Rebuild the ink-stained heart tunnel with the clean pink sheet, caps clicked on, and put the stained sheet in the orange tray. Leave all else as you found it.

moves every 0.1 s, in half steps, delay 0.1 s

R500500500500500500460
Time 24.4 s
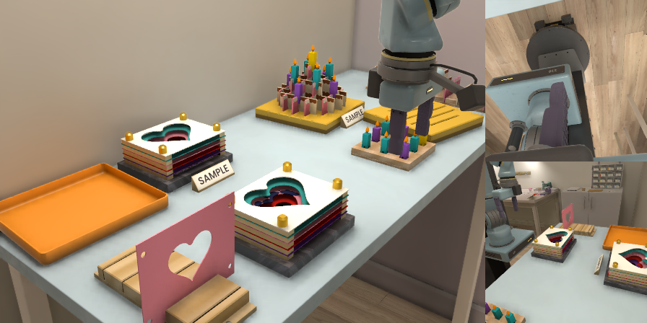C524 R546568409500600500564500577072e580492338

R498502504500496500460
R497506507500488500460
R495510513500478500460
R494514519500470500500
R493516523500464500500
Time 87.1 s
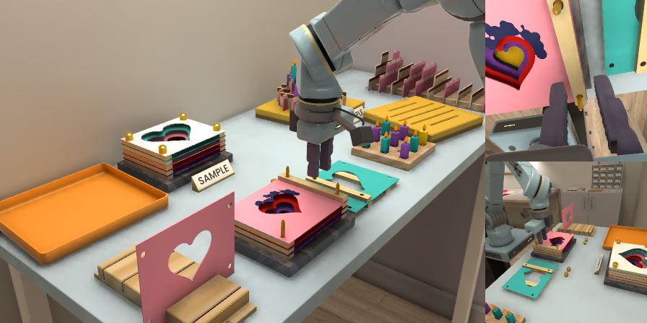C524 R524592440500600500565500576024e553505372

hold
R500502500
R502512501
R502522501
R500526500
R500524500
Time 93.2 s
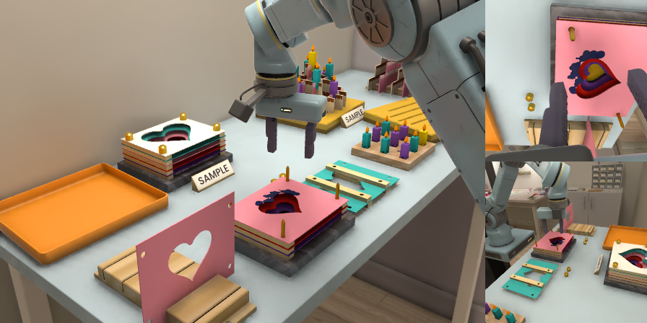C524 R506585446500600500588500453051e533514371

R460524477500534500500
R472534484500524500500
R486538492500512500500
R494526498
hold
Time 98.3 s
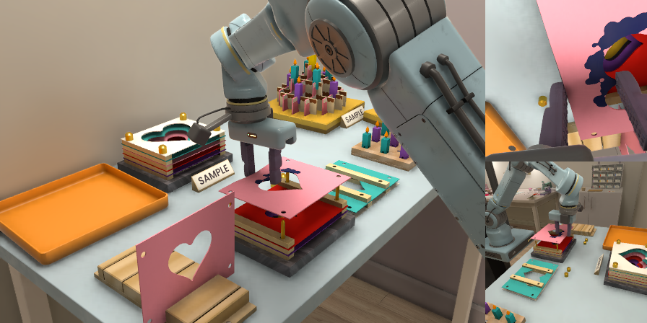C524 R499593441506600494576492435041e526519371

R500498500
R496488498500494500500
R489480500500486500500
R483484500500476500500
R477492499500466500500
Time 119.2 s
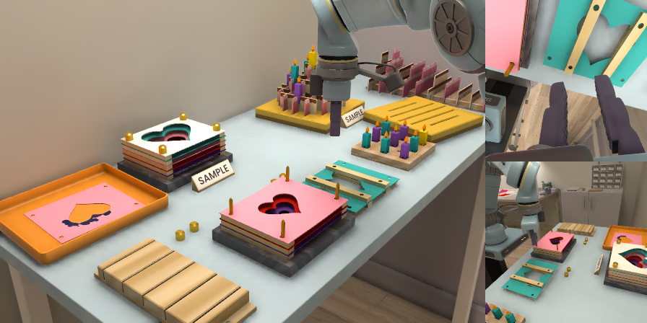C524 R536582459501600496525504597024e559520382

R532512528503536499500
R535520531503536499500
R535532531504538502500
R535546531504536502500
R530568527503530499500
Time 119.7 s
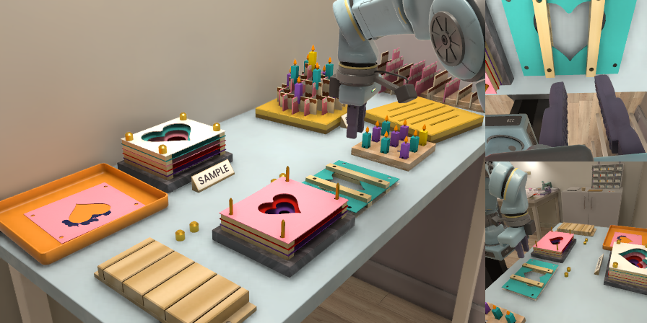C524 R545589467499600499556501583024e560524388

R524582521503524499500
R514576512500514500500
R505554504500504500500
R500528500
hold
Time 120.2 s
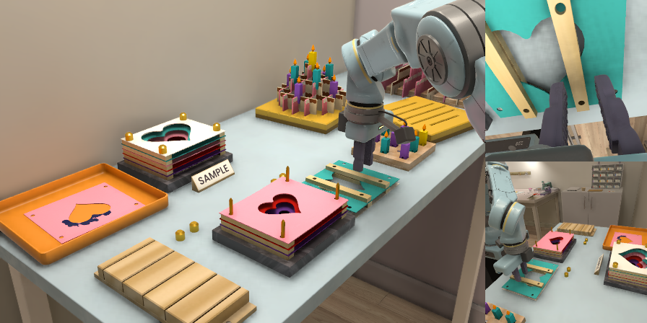C524 R549606470500600499566501576024e559529393

hold
hold
R500508500
R500518500500502500500
R500522500
R503520499
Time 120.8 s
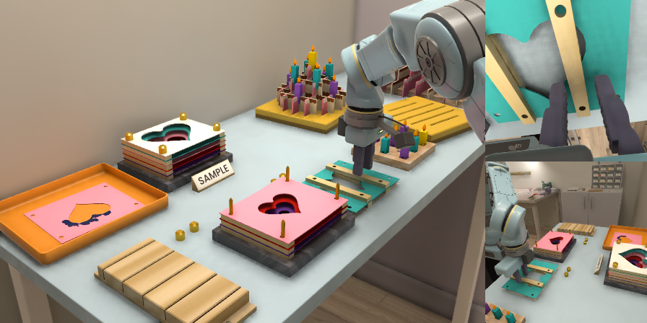C524 R549608470500600500566500575024e558530393

R502512501
R501504503500500500484
hold
R502498501
hold
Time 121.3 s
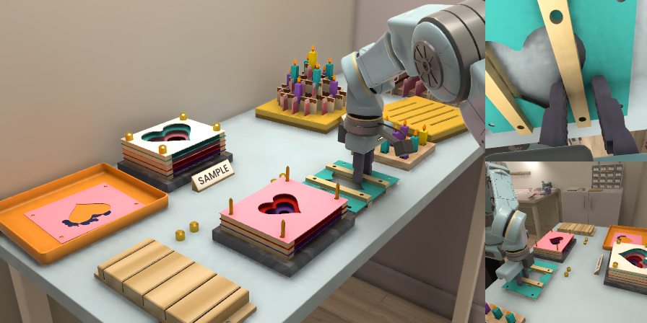C524 R549610470500600499566500575015e558531394

R502496501
R500478500
R497454497
R490428487e496472472
R479414476
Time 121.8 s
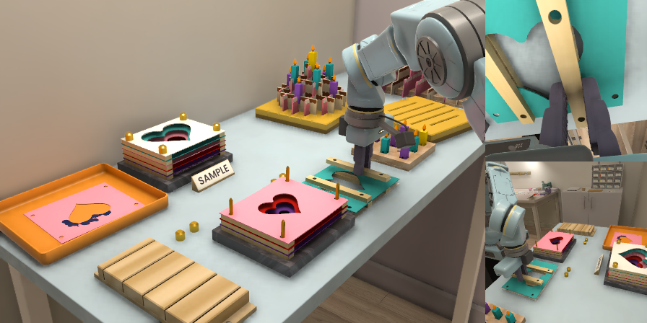C524 R549603470500600500566500575014e559527391

R462416456
R450438438
R435464426500498500500
R433486421
R433500421
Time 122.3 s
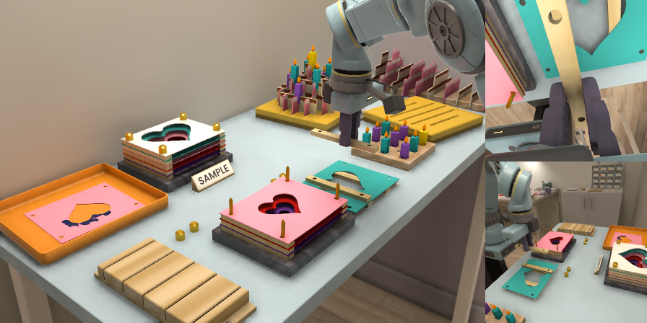C524 R536587455500600500566500576014e555516375

R437508427
R456524450
R479534476
R492524493
R499508497
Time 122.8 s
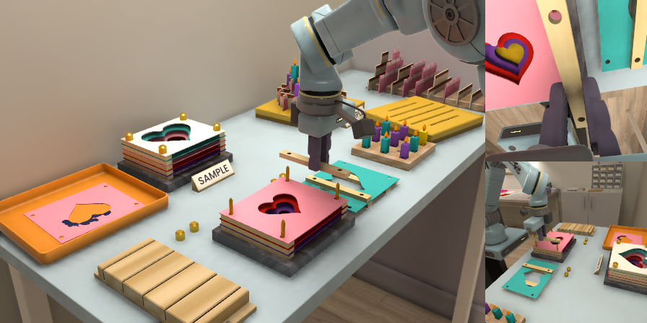C524 R524592441500600500566500576014e551513368

hold
hold
R500504500
R500508500
R500512500
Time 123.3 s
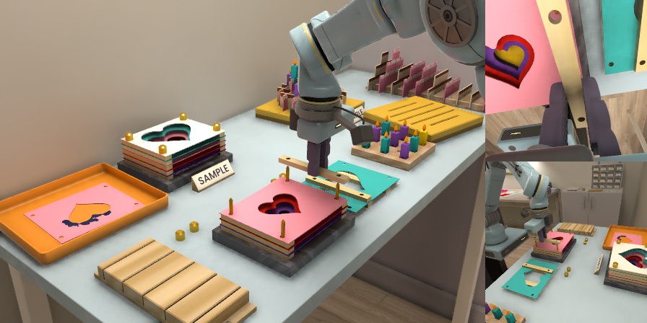C524 R524593441500600500566500576014e551514368

R500516500
R500522500
R500524500
R500524500
R500522500
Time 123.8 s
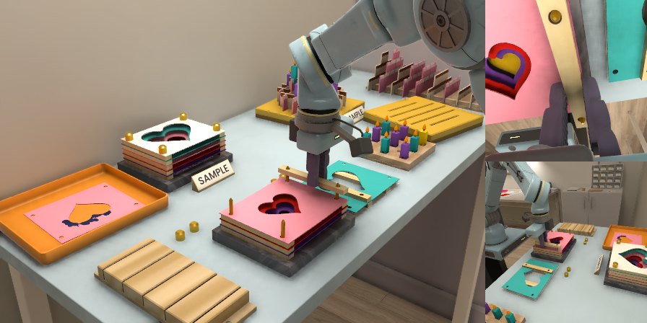C524 R524598440500600500565500576014e550515369

R502514501
hold
R500500500
hold
hold
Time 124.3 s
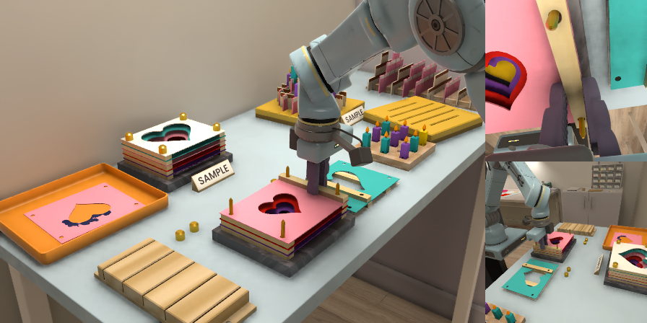C524 R524600441500600500565500576014e549516370

hold
R498500499500500500510
hold
R499498497
R499494497
R498476499
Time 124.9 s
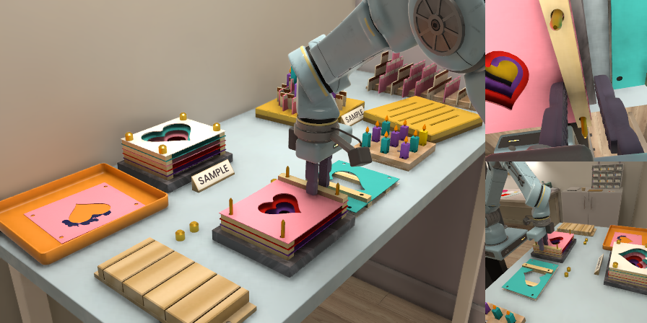C524 R524600440500600500565500576024e549515369

R503454503e505492489
R518434520
R533432541
R550470562
R556518570
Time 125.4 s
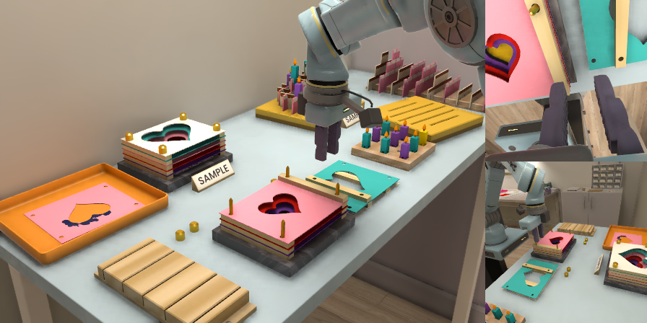C524 R531586448500600500566500576024e553515372

R546564557
R529586535
R513580516
R506560507
R503530499
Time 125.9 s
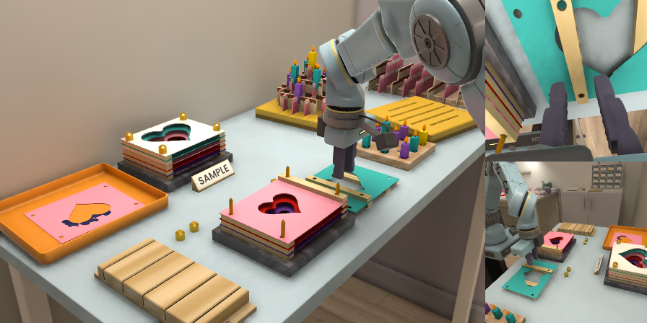C524 R538605457500600500565500576024e553523383

hold
hold
R498500499
hold
hold
R500508500
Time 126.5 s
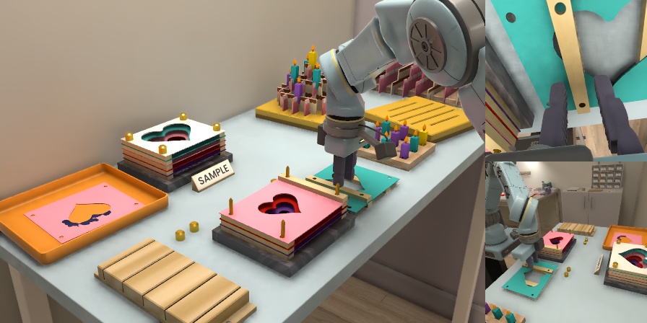C524 R538606457500600500565500576024e553523383

R500516500
R499522502
R499520502
R502512501
R502504501500500500485
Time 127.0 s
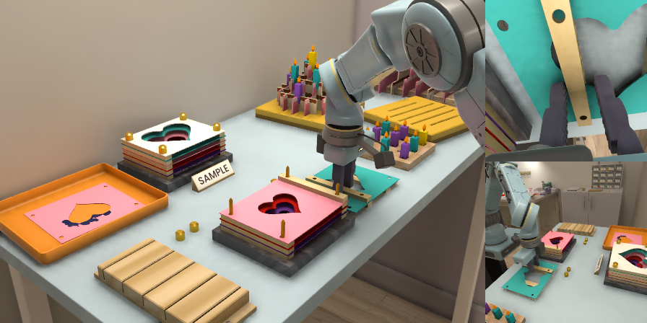C524 R538610457500600500566500576024e552525384

hold
R501500503
hold
R500496500
R499476497
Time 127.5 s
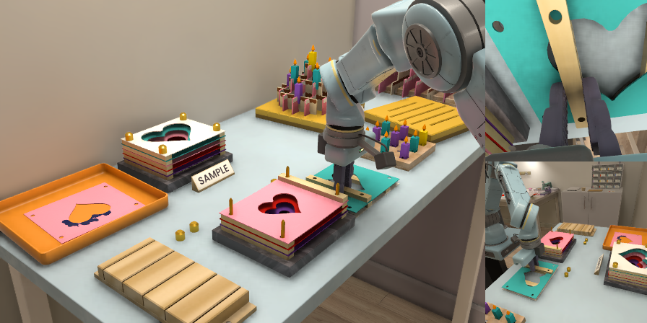C524 R538610458500600500565500576014e553525384

R496452494
R484430481
R469420466
R452430444e488464443
R439454428e480468438
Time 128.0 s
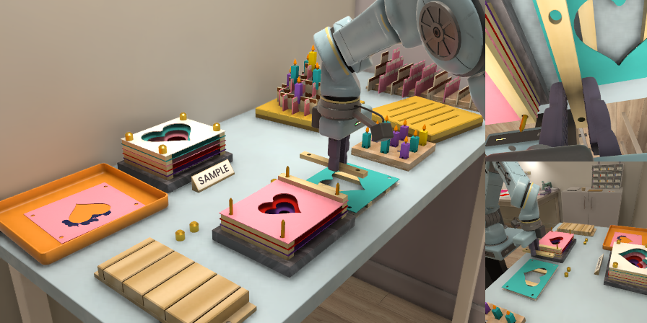C524 R532593450500600500566500576014e553517375

R430480417
R432494418
R428498417
R428500417
R429500415
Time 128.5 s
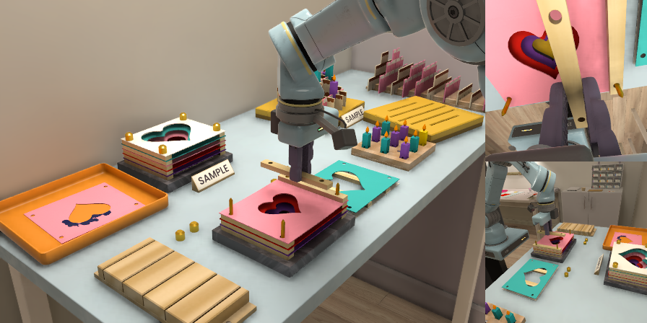C524 R512590427500600500566500576014e548511359

R433502421
R449508440
R468514463
R487510484
R496504494
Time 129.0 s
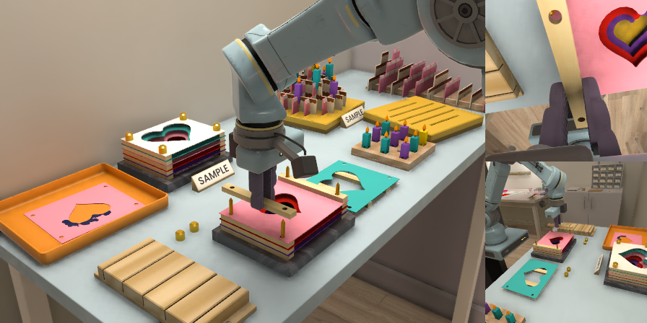C524 R501592413500600500566500576014e545510351

hold
hold
R500504500
R500508500
R500514500
R500516500
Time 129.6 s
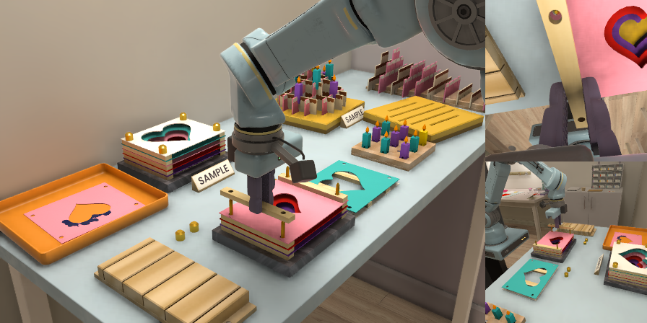C524 R501593413500600500565500576014e544510352

R499520502
R500524500
R500526500
R502524501
hold
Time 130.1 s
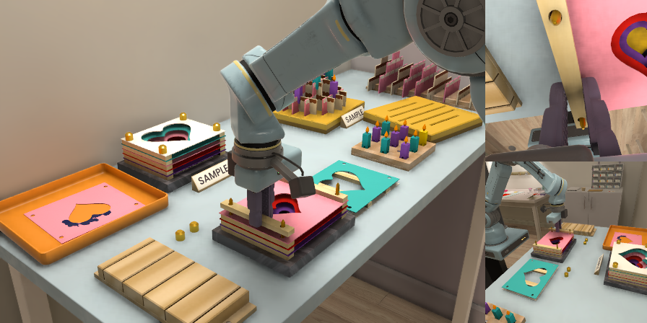C524 R501599413500600500565500576014e542512353

R500504500
hold
hold
R498500499500498500510
Re493502495
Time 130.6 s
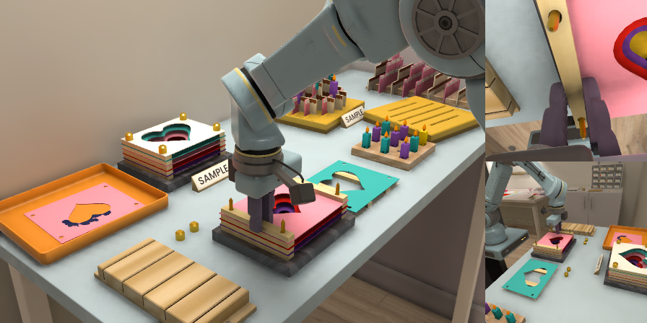C524 R501600413500600500565500576015e542512353

R499500497
R499494497
R498476499
R499454502
R508430512500492500500
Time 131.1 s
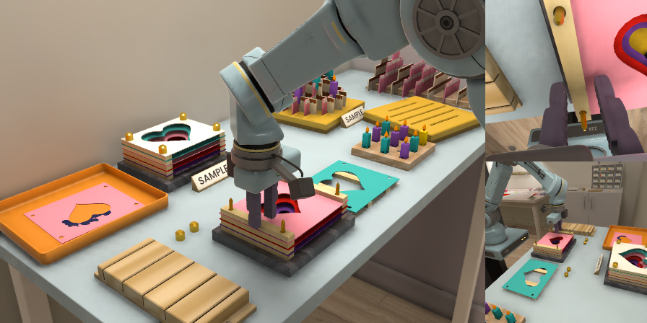C524 R500595413500600500565500576024e543510351

R516418524500484500521
R524434538500474500500
R529460546500466500500
R531482551498464499500
R532492550498462499500
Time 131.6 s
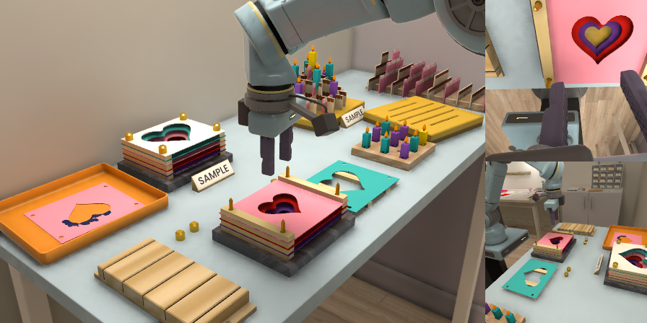C524 R507580423500600500543500590045e550509357

R530498549500462500500
R531500547502464501500
R531502547500464500500
R529500546500462500500
R529500546500462500500
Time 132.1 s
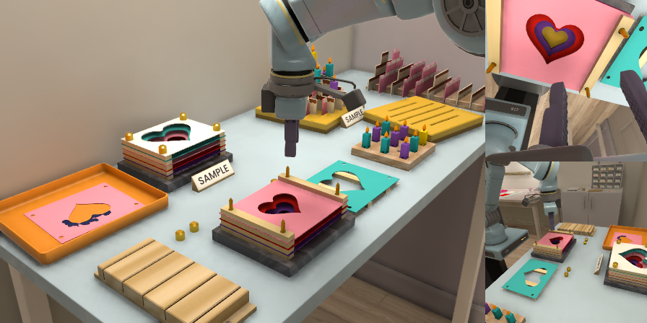C524 R515580437500600500509500600045e553511366

R529500546500464500500
R529502546500464500500
R529500544499464502500
R531502547500462500500
R529502546502464501500
